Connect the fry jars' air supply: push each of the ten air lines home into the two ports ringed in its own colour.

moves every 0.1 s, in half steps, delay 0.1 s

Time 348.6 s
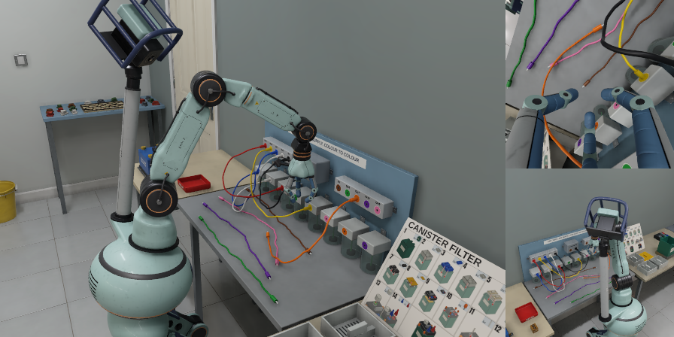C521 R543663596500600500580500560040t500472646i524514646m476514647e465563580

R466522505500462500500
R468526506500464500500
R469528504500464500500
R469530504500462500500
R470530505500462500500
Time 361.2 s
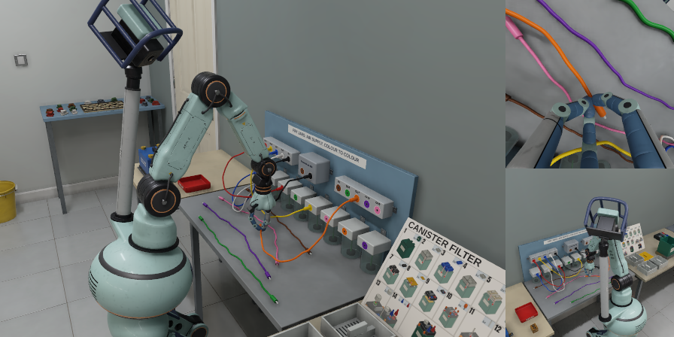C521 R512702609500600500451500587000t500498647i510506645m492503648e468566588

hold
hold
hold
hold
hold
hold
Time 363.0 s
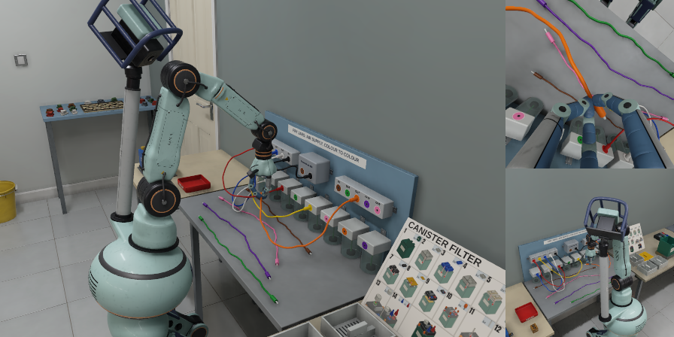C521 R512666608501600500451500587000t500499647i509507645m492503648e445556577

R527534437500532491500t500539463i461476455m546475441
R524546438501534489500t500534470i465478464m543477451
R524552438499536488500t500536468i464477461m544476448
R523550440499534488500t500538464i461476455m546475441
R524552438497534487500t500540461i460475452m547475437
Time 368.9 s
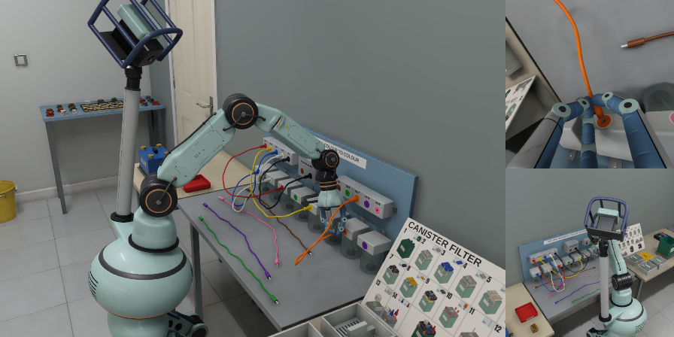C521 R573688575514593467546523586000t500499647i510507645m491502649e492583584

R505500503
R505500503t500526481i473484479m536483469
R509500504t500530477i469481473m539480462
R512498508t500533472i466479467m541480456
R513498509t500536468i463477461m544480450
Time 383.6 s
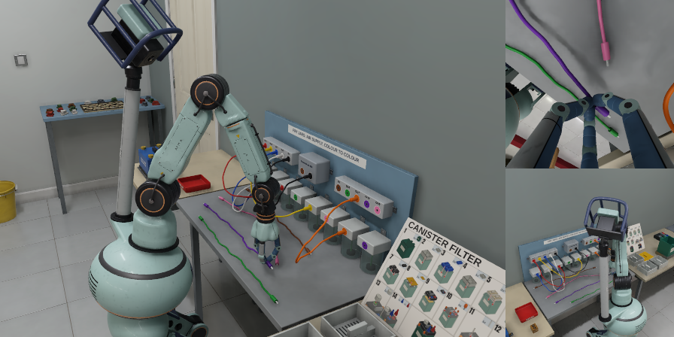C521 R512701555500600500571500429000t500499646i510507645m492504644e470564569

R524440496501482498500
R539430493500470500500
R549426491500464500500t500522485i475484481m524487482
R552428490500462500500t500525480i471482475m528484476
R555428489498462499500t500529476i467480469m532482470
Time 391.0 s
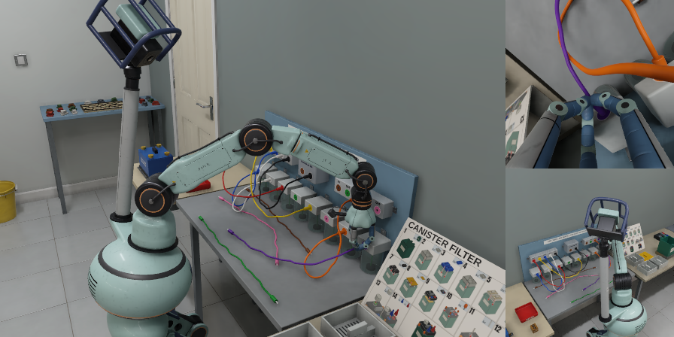C521 R588688553503600501566497575000t500495647i509503645m494499642e505598564

Ri460479450
R504502502500500500500
R504502500501500498500
hold
hold
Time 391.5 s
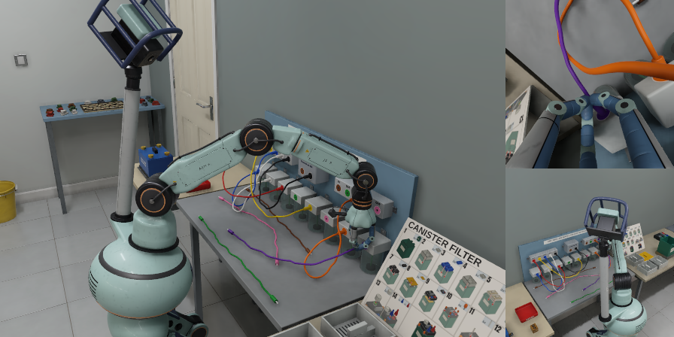C521 R588688553503600502566497575000t500495647i509503645m494499642e505597564

hold
hold
R500498500499502497500t500541464i461480452m538482457
R491498496t500527478i470485471m527488475
R486498493t500499495i495499494m502502497
R480498490t500479500i514510501m484513504
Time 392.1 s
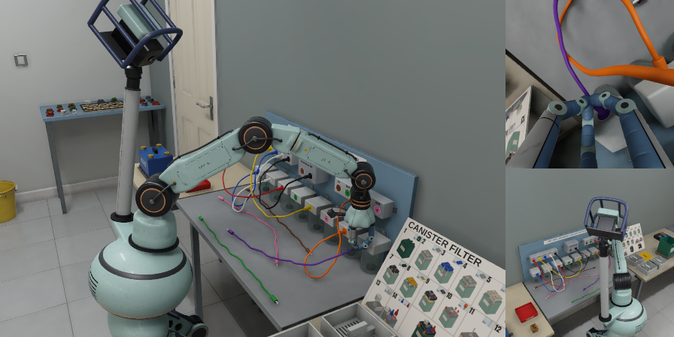C521 R587688553504600501567496574000t500495646i509504645m494500642e503595564

R476494486500500500500t500475501i516511502m483513504
R476484486t500478503i516508503
R484470492t500492501i507504502
R491454496500498500500t500499500i502501501m497502501
R489430495500488500500t500502500
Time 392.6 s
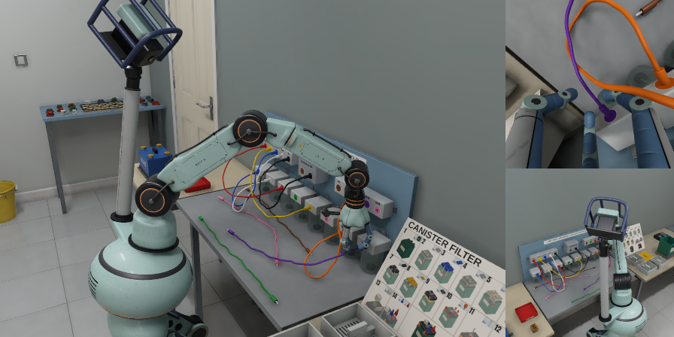C521 R582683550505600501567496574041t500470647i525515647m477513646e499589563

R486408493499476502500
R481400493499468502500
R477402497499464502500
R462412512500464500500
R444432532500464500500
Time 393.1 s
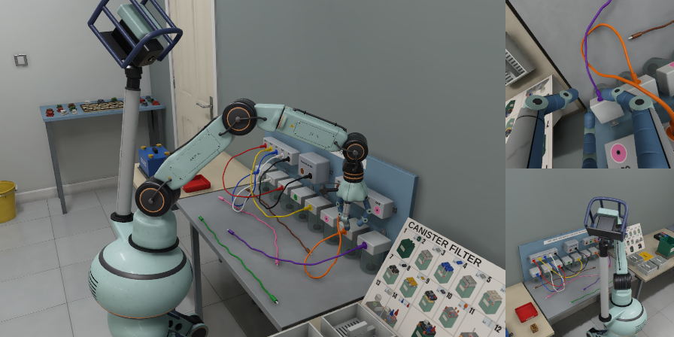C521 R577658549504600502545497589040t500472647i525515647m476514647e489578564

R427456551499464502500
R418482562499464502500
R419500564499464502500
R418506566501464503500
R417510563501464503500
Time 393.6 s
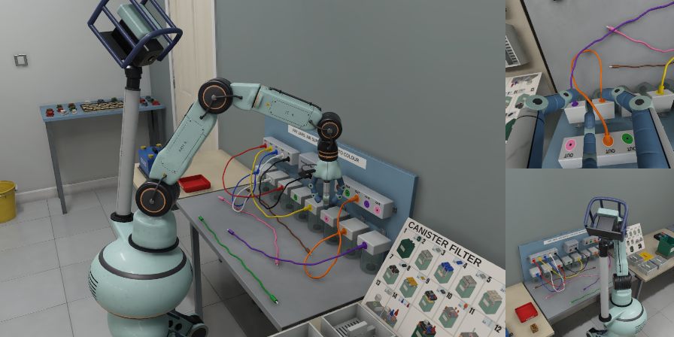C521 R559651562503600502516498599040t500472647i525515647m476514647e473566570

R419516563499466502500
R419522564500464500500
R421526563500464500500
R419528563501464503500
R419532563501464503500
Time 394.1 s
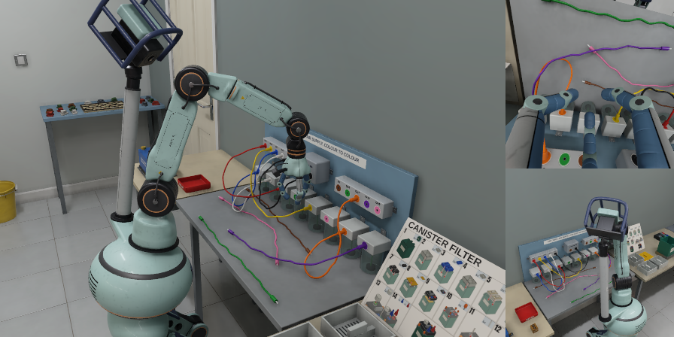C521 R536656579502600502481498598040t500472647i525515647m476514647e455558575

R422534562500464500500
R421538563500464500500
R426540559499466502500
R426546559499464502500
R427554555502464501500
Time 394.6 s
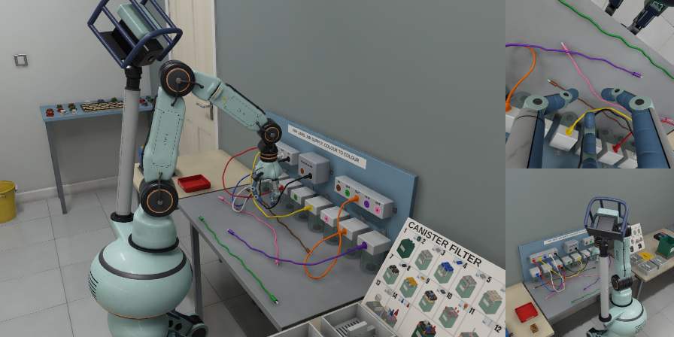C521 R512667598501600501446500584040t500472647i525515647m476514647e443555575

R431558553502464501500
R434564552500464500500
R439566550500464500500
R441568546502466501500
R441572546502466501500
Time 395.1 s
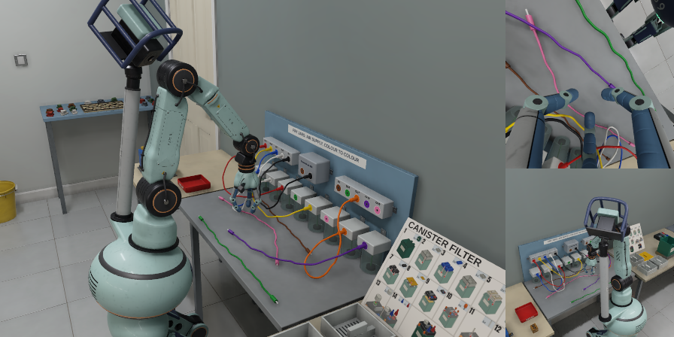C521 R494684612501600501421500561040t500472647i525515647m476514647e447556580

R452578538500468500500
R466578528500476500500
R481566515502488501500
R496546504502496501500
R498524499
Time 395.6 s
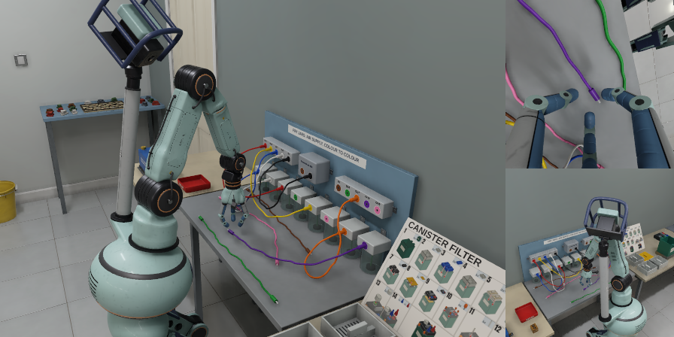C521 R484703620500600501410500543040t500472647i525515647m476514647e457562591

hold
hold
hold
hold
R502502501t500505500i495497500m504498500
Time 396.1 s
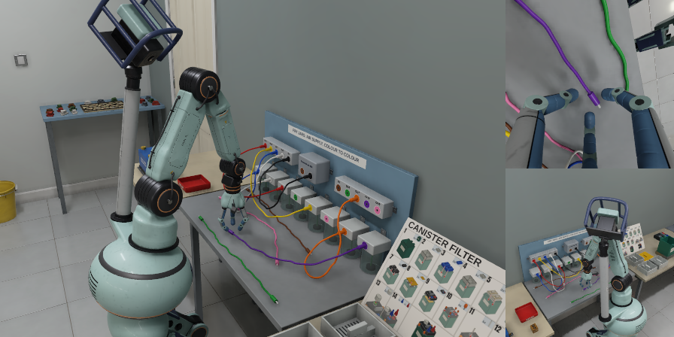C521 R483706620500600502409499542040t500472647i525515647m476514647e459563593

R504506502
R506510501498498499500t500505500m505497500
R506512501t500509497i488493495m512493495
R504510502500498500500t500501499i498498499m501499499
R502510501500498500500t500499501i501500501m499501501
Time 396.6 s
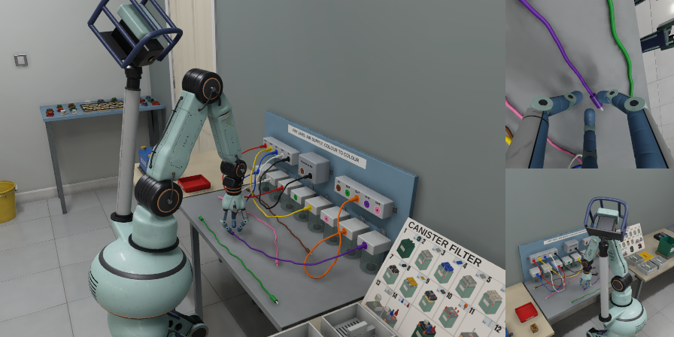C521 R485708620500600501409500541019t500481645i514509645m485508644e461565595

R502510501498498499500
R502510501m498501501
R502512501i501501500
R500512500
R500510500
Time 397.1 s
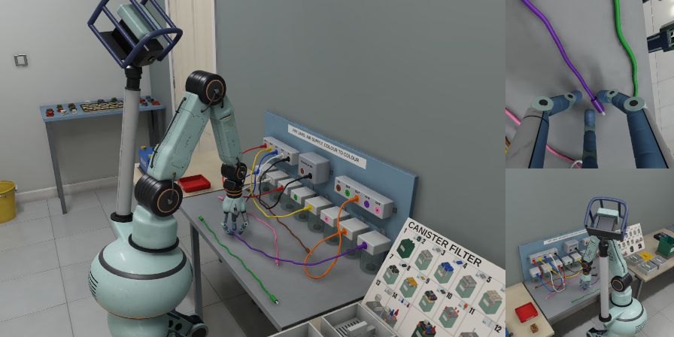C521 R485711620500600500408500540027t500478647i519511647m481511646e464567597

R500510500
R500512500
R500512500
R500500500
Rt500499500
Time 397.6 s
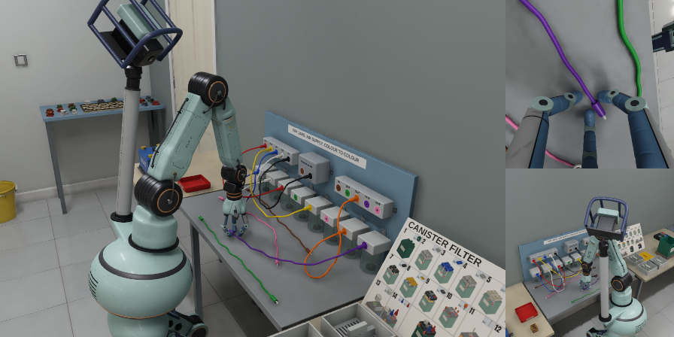C521 R485713620501600500408500540027t500479647i519511646m481511646e465568598

hold
hold
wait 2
R500500500499498502500t500503500i497498500m502499500
Rt500505500i496497500m504498500
R501502498i496497500
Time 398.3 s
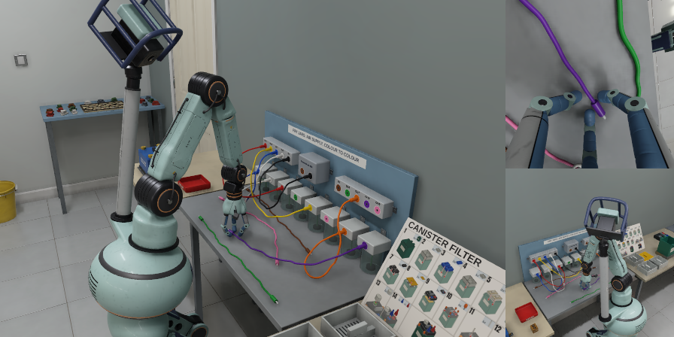C521 R485713620500600500408500539025t500480646i517510647m482510646e465568599

Rt500505500i496497500m504498500
Rt500505500i496497500m504498500
Ri496498500m504498500
Rt500505500i499500500m504498500
Rt500505500m500501500
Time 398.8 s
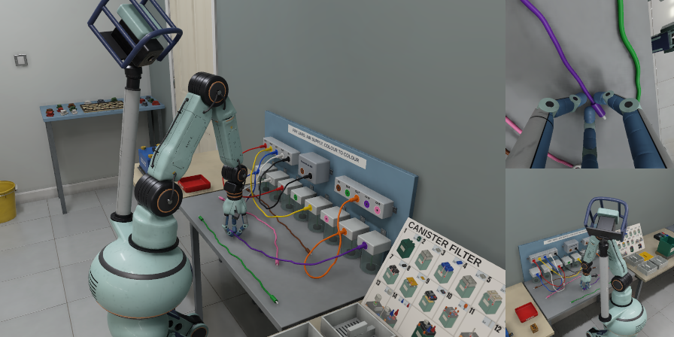C521 R485713620500600500408500539013t500487646i513507647m486508647e465568598

Rt500505500i500501500m499501500
Rt500505500
Rt500505500
Rt500506500
Rt500506500
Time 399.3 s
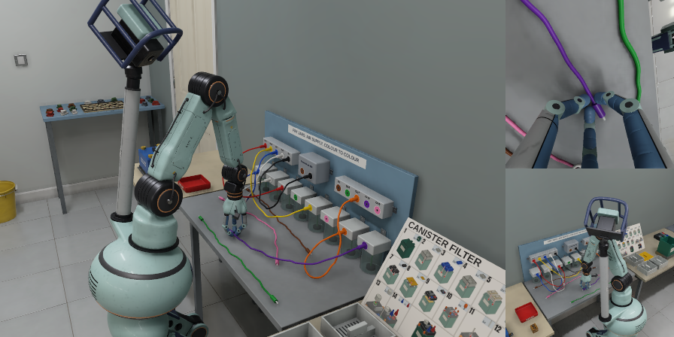C521 R485713620500600500408500539010t500493647i513509647m485508647e465568598

Rt500505499i499498499m501499499
Rt500517489i478486486m522487487
Rt500531474i461476464m538478466
Rt500538462i455471445m542476450
Rt500536466i458472450m538479457
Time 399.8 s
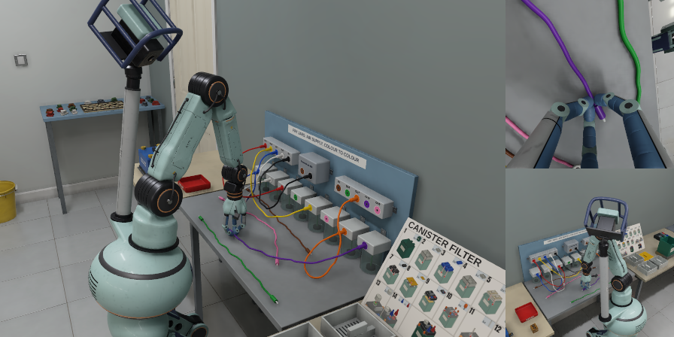C521 R485713620500600500408500539000t500498646i510509646m493503643e465568599

Rt500532472i462475460m533481467
R500498500t500529476i465477466m529483473
R500488500i464476465m530483472
R500474500t500530475i463476464m531482471
R499462502t500531473i463476462m531482469
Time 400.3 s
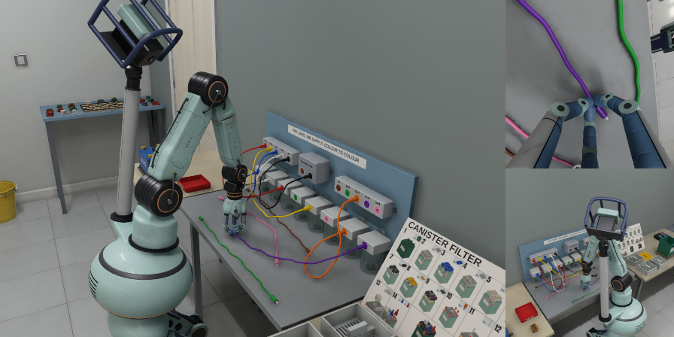C521 R485711620500600500408500539000t500498646i510509646m494503642e463567597

R499456502t500532473i462475461m532482468
R500462500t500532472i462475460m533481467
R500472500t500533471i461475458m533481466
R500486500t500533470i461474457m534481465
R500496500t500534469i460474455m534480463
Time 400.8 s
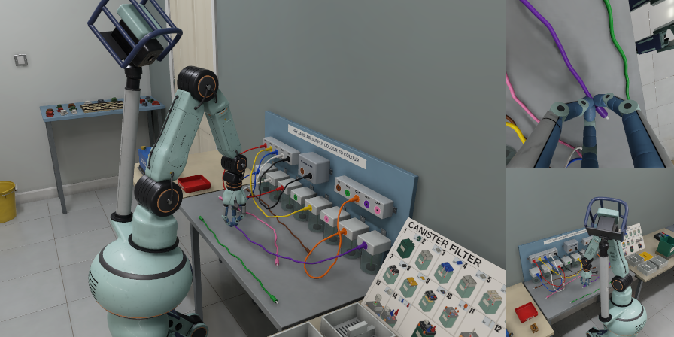C521 R485702620500600500408500539000t500498646i510509646m494503642e457562591

Rt500534468i460474454m535480462
Rt500535467i459473453m535480461
Ri459473452m536480460
Rt500536466i458473451m536479459
Rt500536465i458473449m537479458
Rt500537464i458472448m537479456
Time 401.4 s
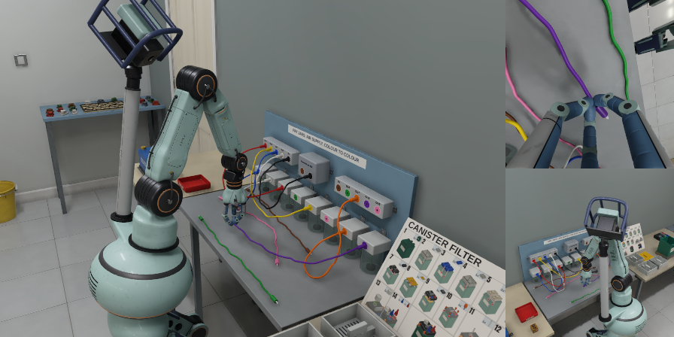C521 R485702620500600500408500539000t500498646i510509646m494503642e457562591

R500496500t500537463i457472447
R503480499500502500500
R509460496502506501500
R521442484502518501500
R536432473502530501500
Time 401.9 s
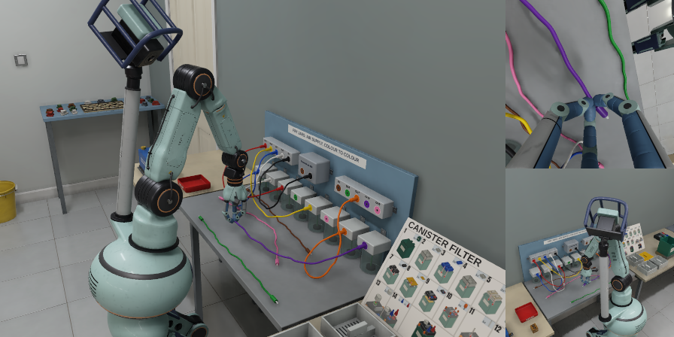C521 R486695619499600500410499543000t500498646i510509646m494504642e452559585

R545432469502534501500
R548434466499536502500
R551434465499536502500
R551434465500536500500
R555438463502536501500
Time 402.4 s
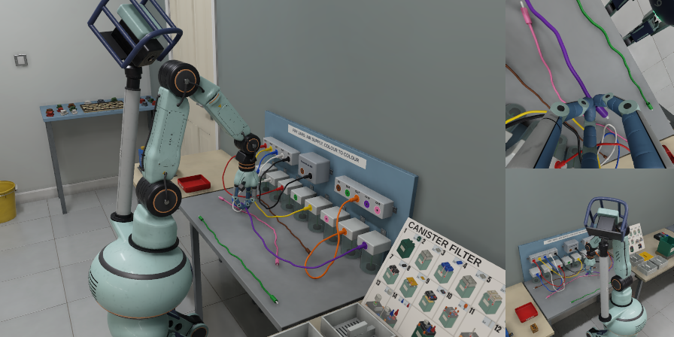C521 R499677610499600502429498570000t500498646i510509646m494504642e443555576

R558444460502536501500
R563452455500536500500
R565460454500536500500
R568464454501538498500
R569468452501536498500
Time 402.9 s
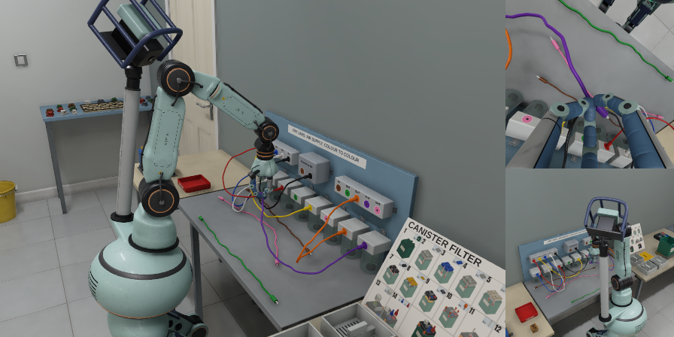C521 R516663599499600504457496590000t500499646i510509646m494504642e445555576

R570472450500536500500
R570474450500536500500
R573474449501536498500
R573478449501536498500
R570480450501536498500m537478456
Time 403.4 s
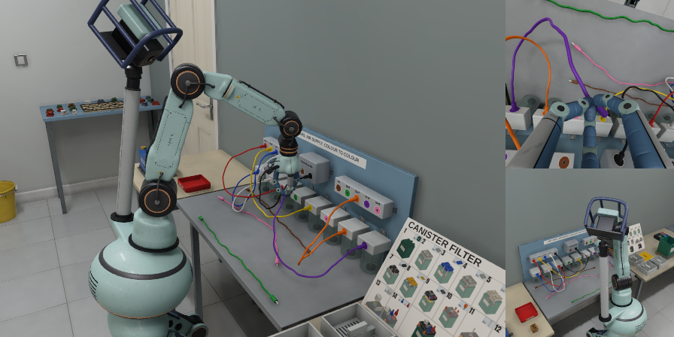C521 R536655585501600506490494599000t500499646i510509646m494504642e456559575

R573482449501536498500
R575484448499536497500
R573488449499536497500
R573492447501536498500
R573496447501536498500
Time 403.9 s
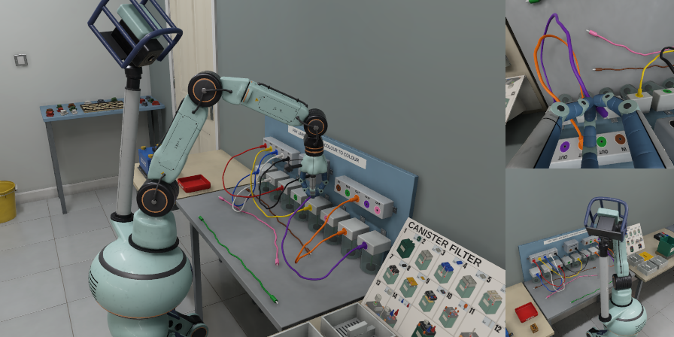C521 R556650571504600506525493597000t500499646i510509646m494504642e471565572

R574500450501536498500
R575508457499536497500
R572524478499532497500t500537464
R564538497501526498500
R552536508501516498500
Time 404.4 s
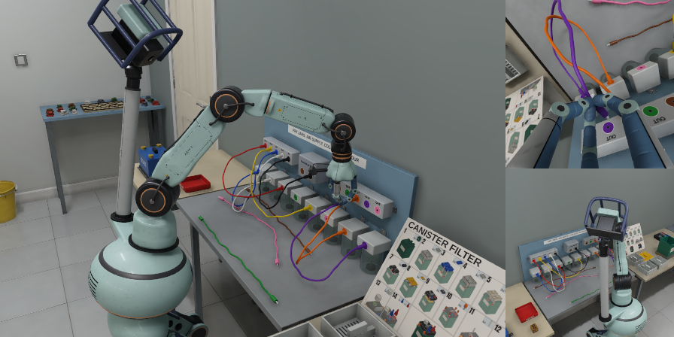C521 R576654561507600505555492583000t500499646i510508646m494504642e488577568

R536522513
R517508511
R504502504
hold
hold
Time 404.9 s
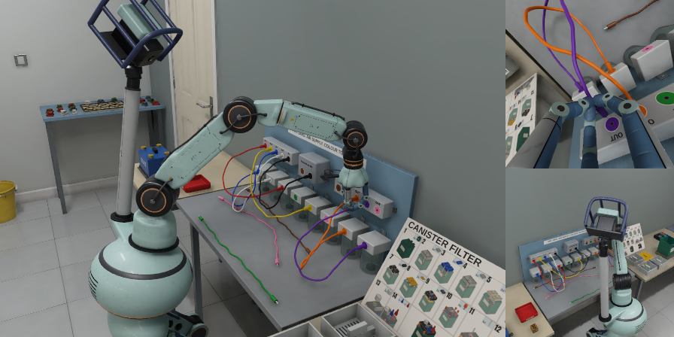C521 R583658563508600505558492581000t500499646i510508646m494504642e492581568

hold
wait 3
R502500501
R505498503
R509496504497502501500
R509498504
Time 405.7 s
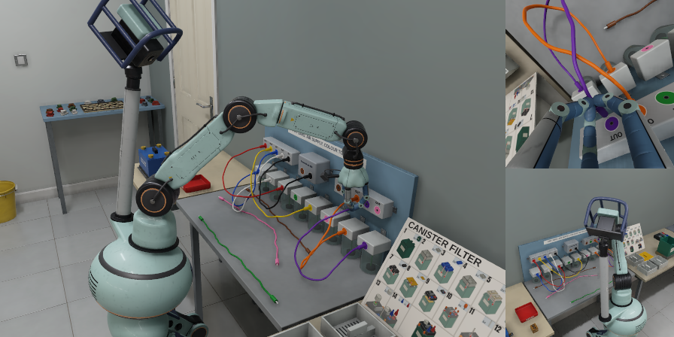C521 R584658563508600504559492581000t500499646i510508646m494504642e493582568

R509498504
R509496504
R509498504
R509502504500502500500
R507506504
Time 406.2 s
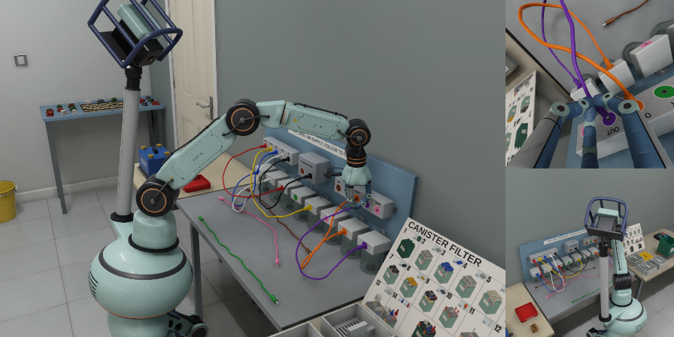C521 R586657564508600503559493580000t500499646i510508646m494504642e495584569

R508506502
R508502502
R505500503
R505500503
R507500504
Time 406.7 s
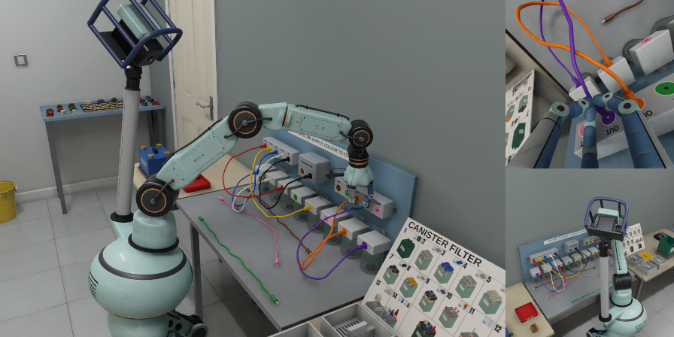C521 R587658565508600503560493580000t500498646i510508646m494503642e496586569

R508500506
R512500508
R515502510
R517502511t500538463
R502502501500500500500
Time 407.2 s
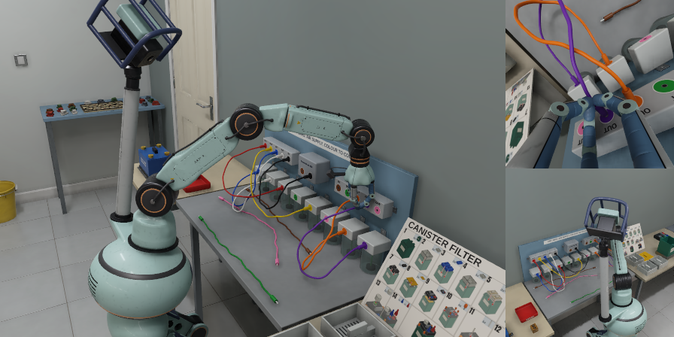C521 R589658566507600503560493580000t500498646i510507646m494502642e498587569

hold
hold
R504500502
hold
hold
hold
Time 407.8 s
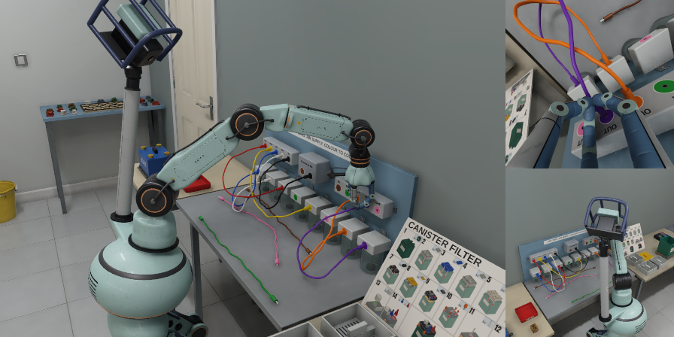C521 R588658566507600503560493580000t500497646i510507646m494502642e498587569

R504498504501498498500
R506498505
R510498507499500497500
R513500509
R517500511
R519502512
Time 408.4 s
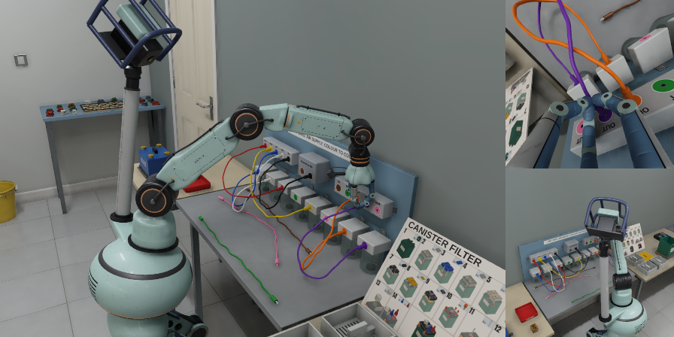C521 R589657566508600503559493580000t500497646i510506646m494501642e498588569

R521504513
R524504514
R526502515t500541462
R528502516
R524502514m537483457
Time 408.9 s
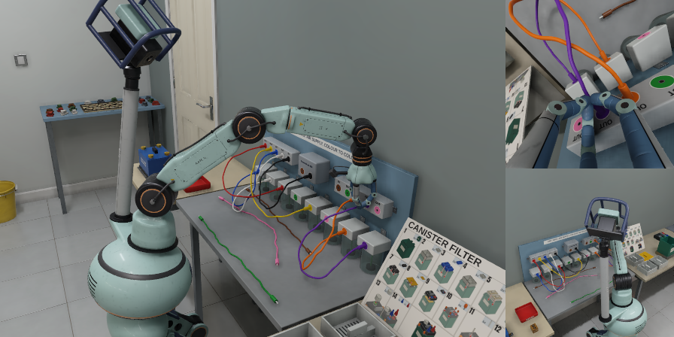C521 R591657567507600503559494580000t500494647i510503646m494499642e500591569

R505504503500500500500
R504504502501500498500
hold
hold
R509502504
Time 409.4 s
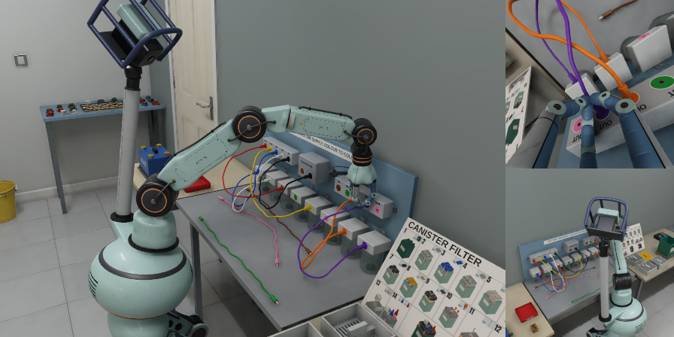C521 R590657567507600503559493580000t500494646i510503646m494499642e499589569

hold
R507502504t500541464i458478448m536483458
R500502500501500498500t500530476i466483466m527488474
R493500496t500502494i491497491m504501496
R487500494t500481500i512509500m484513504
R480500490t500476501i516511502m482514505
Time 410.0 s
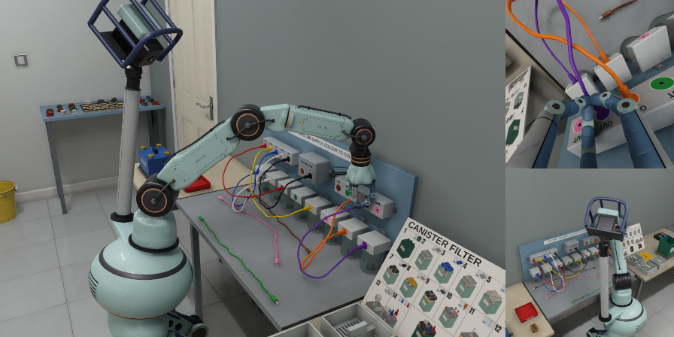C521 R589658567508600503559492580005t500491644i512507644m491502641e497587569

R477492488t500475502i517510502
R479486489t500491501i508505502
R479476489t500500501i502501500
R474466489500502500500t500503500i499499500
R463462493500512500500t500502500
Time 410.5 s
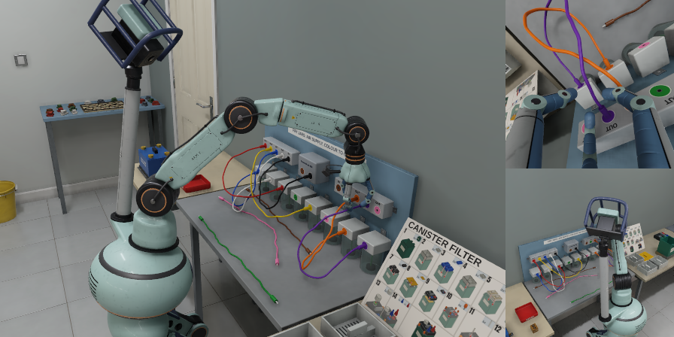C521 R583652563508600503560492580041t500471647i525515647m476514646e491580569

R453468496499524502500
R449480504499532502500
R449490508499536502500
R448500510499536502500
R447506512501536503500
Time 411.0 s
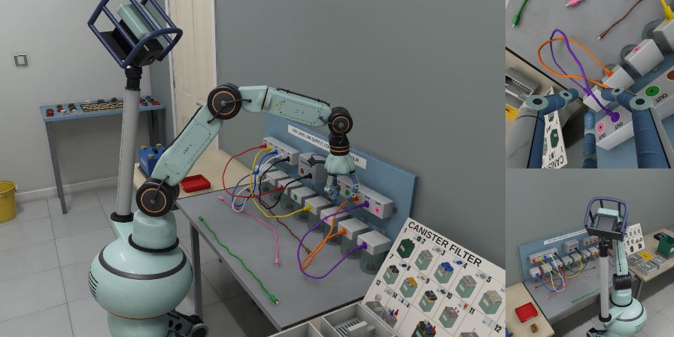C521 R569648564509600500580493559040t500472647i525514646m476514646e478570571

R451508513501536503500
R451512513500536504500
R452518512500536504500
R454520511499536502500
R458524512499536502500
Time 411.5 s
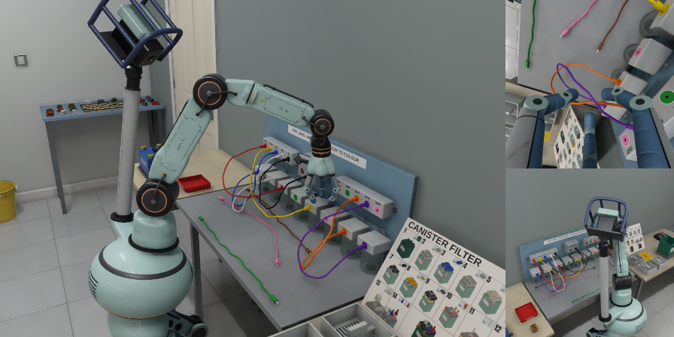C521 R556652567507600498596494528040t500472647i525514646m476514646e468564573

R461530512501536503500
R464536509501536503500
R467540508501536503500
R469542509502536501500
R471542508502536501500
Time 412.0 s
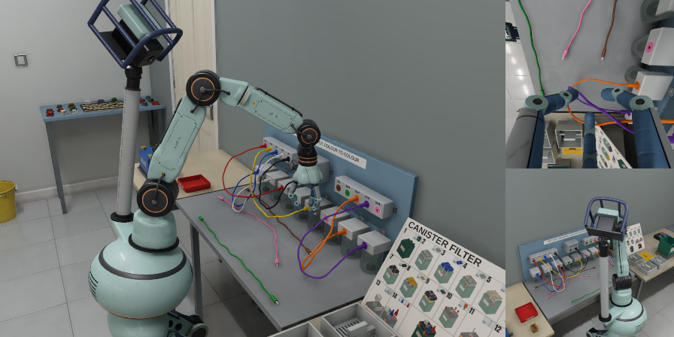C521 R546662570504600497600495494040t500472647i525514646m476514646e464562574

R472544506501536503500
R472544506501536503500
R471544508500536500500
R471544508500536500500
R472542506502536501500
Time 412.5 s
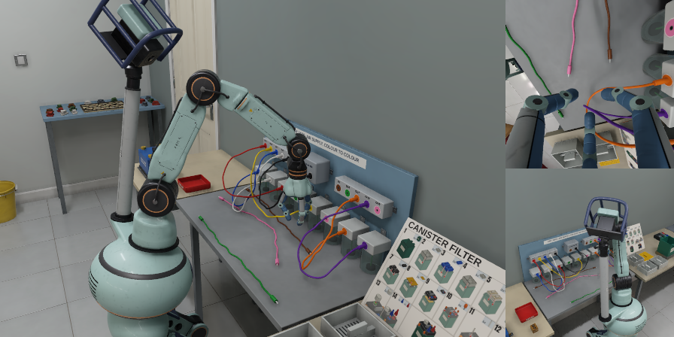C521 R538674572503600496592496460040t500472647i525514646m476514646e465562575

R472544506502536501500
R472544506502536501500
R471542508502536501500
R471544508502536501500
R474546507502536501500
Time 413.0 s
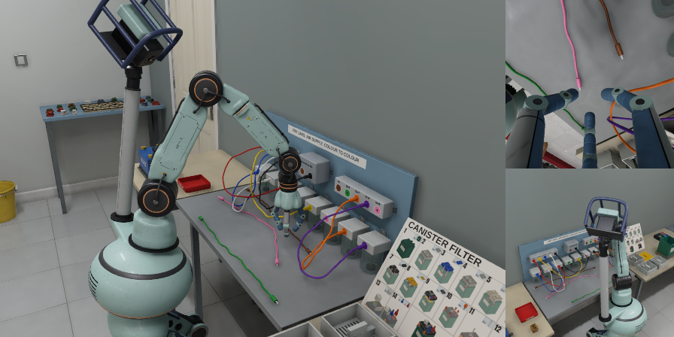C521 R530686574501600498572498431040t500472647i525514646m476514646e467563576

R477544506502536501500
R478548504500536500500
R482552504500530500500
R485554504502524501500
R490550502502514501500
